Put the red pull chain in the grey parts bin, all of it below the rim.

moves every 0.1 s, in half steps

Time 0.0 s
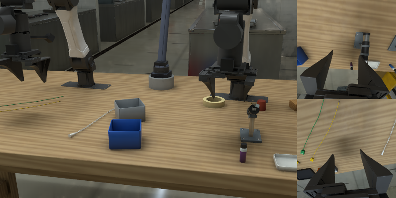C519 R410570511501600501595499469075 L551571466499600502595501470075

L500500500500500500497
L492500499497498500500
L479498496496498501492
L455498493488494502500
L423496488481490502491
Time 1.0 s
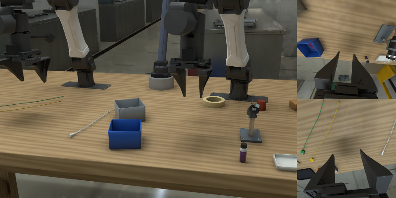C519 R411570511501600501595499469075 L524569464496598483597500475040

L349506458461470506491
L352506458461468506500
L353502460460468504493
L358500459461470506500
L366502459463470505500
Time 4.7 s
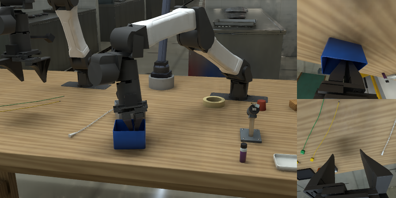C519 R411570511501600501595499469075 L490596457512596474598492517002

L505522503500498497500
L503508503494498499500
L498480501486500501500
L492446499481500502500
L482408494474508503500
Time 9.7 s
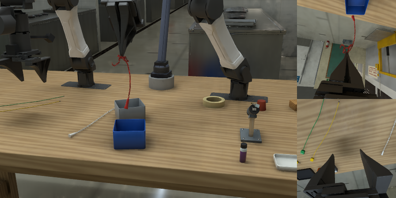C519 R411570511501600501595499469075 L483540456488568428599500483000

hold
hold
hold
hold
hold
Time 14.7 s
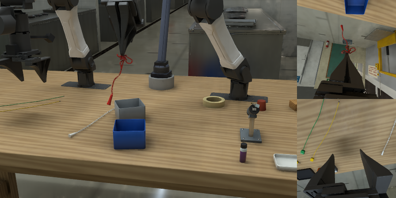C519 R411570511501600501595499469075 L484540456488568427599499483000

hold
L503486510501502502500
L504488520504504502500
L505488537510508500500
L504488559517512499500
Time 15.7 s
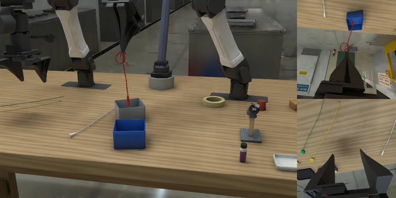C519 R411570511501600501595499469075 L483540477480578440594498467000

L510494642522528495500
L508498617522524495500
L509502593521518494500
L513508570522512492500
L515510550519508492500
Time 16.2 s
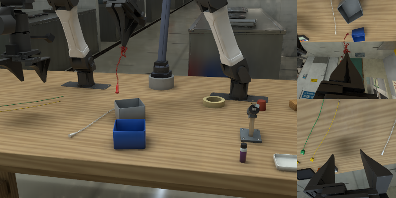C519 R411570511501600501595499469075 L483541495476584452589499453000

L514516533519504492500
L506524521518502493500
L503532513518500493500
L499542508519500492500
L498554504521500491500
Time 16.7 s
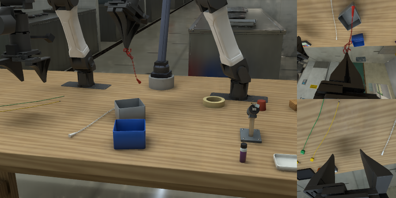C519 R411570511501600501595499469075 L484544498477588459588500452000

L498566501521498488500
L498580501521498488500
L497594503521500488500
L494608502520500489500
L493618498518500493500
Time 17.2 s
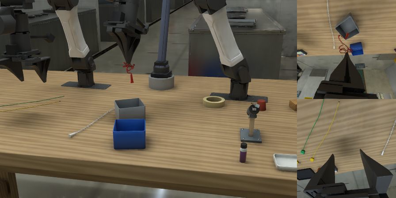C519 R411570511501600501595499469075 L485556498485594469588499452000

L492626494515500496500
L490628490512500498500
L482622491507500502500
L477618491505502506500
L474612490505502506500
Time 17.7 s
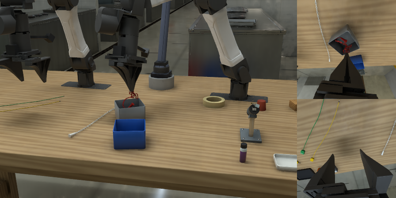C519 R411570511501600501595499469075 L487577499490596475588497453000

L477602491
L480580488
L484556490501500504500
L487536490
L491524492
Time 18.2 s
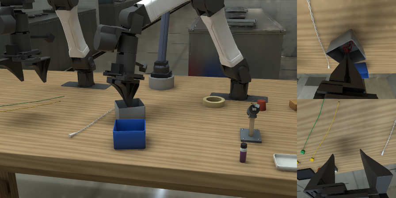C519 R411570511501600501595499469075 L484587498487596476588500453000

hold
hold
hold
hold
hold
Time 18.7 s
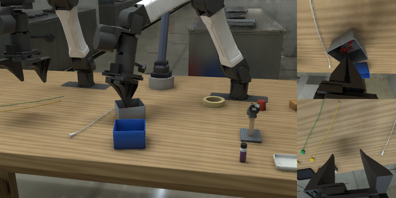C519 R411570511501600501595499469075 L483588498486596476588501453000

hold
hold
hold
L510528500
L510536500
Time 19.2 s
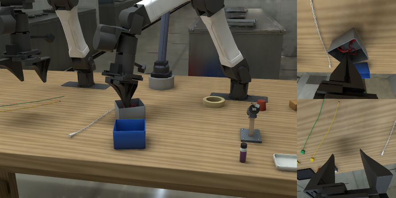C519 R411570511501600501595499469075 L483588498486596476588501453000

L510542500
L506544498502500496524
hold
hold
hold
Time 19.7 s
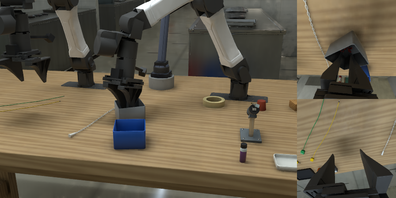C519 R411570511501600501595499469075 L483591498487596476588501453024

L503522497
hold
hold
hold
L504510499
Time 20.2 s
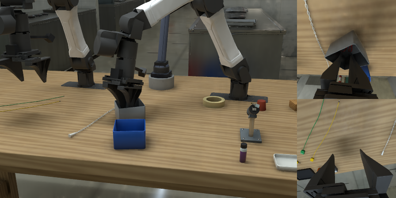C519 R411570511501600501595499469075 L483591498486596476588501453024

L504496499
L503474497
L503448497
L499420496
L501402494
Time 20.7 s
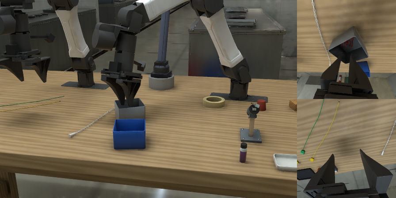C519 R411570511501600501595499469075 L482584497486596476588501453024

L510392500
L521386506
L534392513
L545404520
L549422522
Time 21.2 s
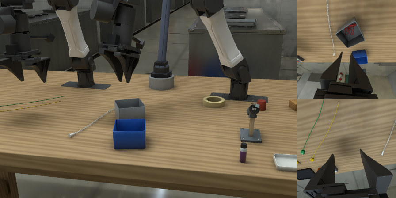C519 R411570511501600501595499469075 L482566497485596476588502453024

L546436522504500492540
L535448518503500495540
L523458512502500499538
hold
hold
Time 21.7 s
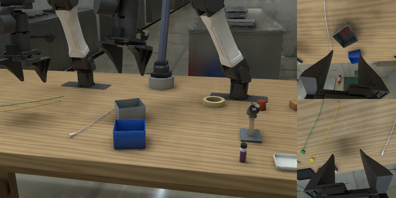C519 R411570511501600501595499469075 L487562499490597478588498452075

hold
L504474502
hold
hold
hold
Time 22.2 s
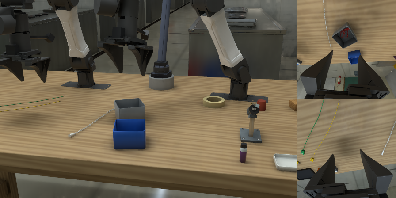C519 R411570511501600501595499469075 L487562500491597478588498452075

hold
hold
hold
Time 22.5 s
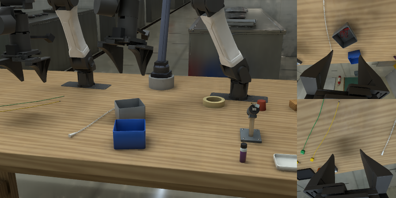C519 R411570511501600501595499469075 L487562500490597478588498452075

hold
hold
hold
hold
hold
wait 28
done
